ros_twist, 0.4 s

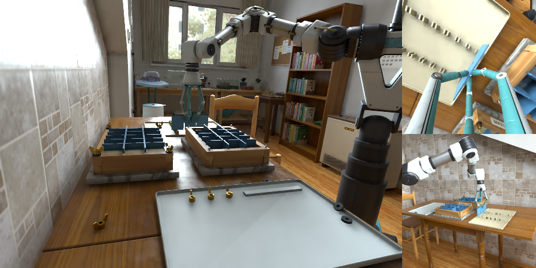R 257 -725 86, 0 0 -100, 71 71 0, 6, tips 0 -6 200, 9 6 199, -9 6 199. Base. Camera 1143 -177 288, -85 -47 -26, -49 87 5

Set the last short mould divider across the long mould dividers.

twist: {linear: {x: 0.084, y: 0.155, z: 0.135}, angular: {x: 0.00, y: 0.00, z: 0.00}}
gripper: {position: 0.000}
thumb: {thumb_x: 0.000, thumb_y: 0.000, thumb_z: 0.000}
index: {index_x: 0.000, index_y: 0.000, index_z: 0.000}
middle: {middle_x: 0.000, middle_y: 0.000, middle_z: 0.000}
cmd_vel: {linear: {x: 0.000, y: 0.000}, angular: {z: 0.000}}
